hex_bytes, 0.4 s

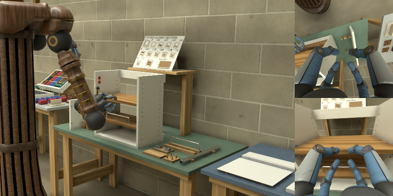R -239 421 2341, 64 3 77, 51 73 -45, 45, tips 0 -32 178, 32 0 179, 0 32 179, -32 0 179. L -578 167 2620, 17 98 11, -96 14 24, 50, tips 0 35 178, 35 0 179, 0 -35 178, -35 0 178. Base. Camera 726, 0 16 99, 100 -2 0

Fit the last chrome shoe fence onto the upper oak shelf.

A69B546746448ECCB8C548008008008008008008008008008008008008038037FE800800800BE0800800800800800800800800800800800800800800800
